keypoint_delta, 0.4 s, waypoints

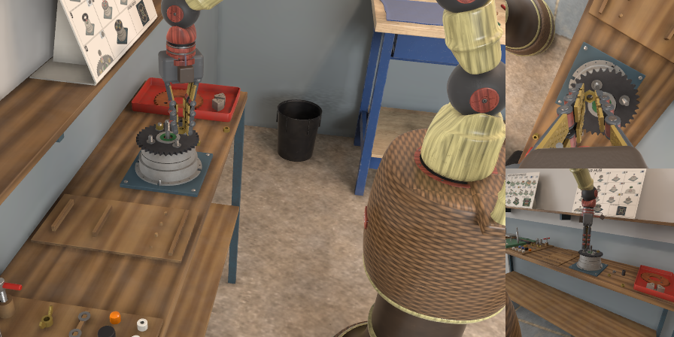R -132 650 1186, -1 100 1, -93 0 -37, 16. Base. Camera 800, 3 54 84, 100 -6 0

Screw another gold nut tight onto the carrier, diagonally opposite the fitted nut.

R493504489493501496504501500 B500500500
